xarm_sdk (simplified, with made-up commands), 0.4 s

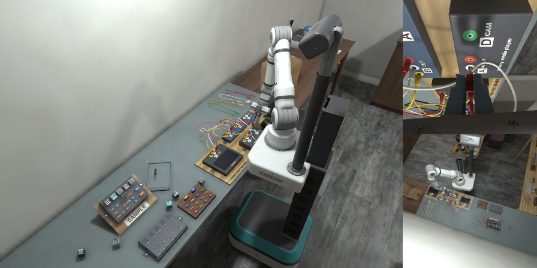R 270 -159 122, 8 60 -80, -100 7 -5, 9. Base. Camera -178 1125 1279, 40 -61 -68, -85 -52 -4
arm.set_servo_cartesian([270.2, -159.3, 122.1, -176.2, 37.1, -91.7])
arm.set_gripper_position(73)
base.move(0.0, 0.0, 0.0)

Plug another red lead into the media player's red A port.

arm.set_servo_cartesian([272.4, -130.4, 101.3, -179.9, 40.6, -89.9])
arm.set_gripper_position(4)
